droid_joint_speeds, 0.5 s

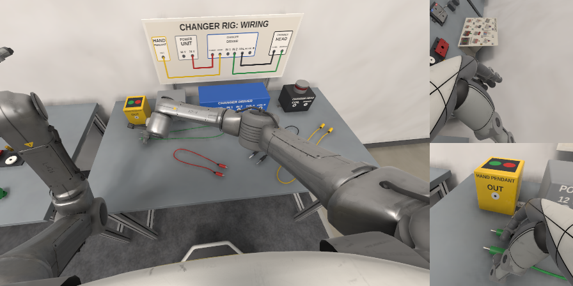R joints 65 4 -66 59 -147 47 -92, 656 253 18, -2 52 -85, 100 -2 -4, 12, tips 16 31 122, 18 71 124, 7 47 80, -11 44 71. L joints 28 17 14 141 -17 -94 119, 557 452 440, 100 -6 5, -8 -95 31, 104, tips 9 10 133, 25 -112 135, 7 -113 135, -11 -113 131. Torso joints 756. Base. Head -7 53. Camera 130 -7 626, 60 -7 -80, -12 -99 0

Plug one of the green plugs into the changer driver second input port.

[-0.02, -0.05, -0.01, -0.11, 0.01, -0.06, -0.03, 0.88, 0.000, 0.000, 0.000, 0.000, 0.002, 0.000, 0.000, 0.000, 0.000, 0.000, 0.000, 0.000, 0.00, 0.00, 0.00, -0.01, 0.00, 0.01, 0.00, 0.00, 0.000, 0.000, 0.000, 0.000, 0.000, 0.000, 0.000, 0.000, 0.000, 0.000, 0.000, 0.000, 0.000, 0.000, 0.000, 0.000, 0.00, 0.00]
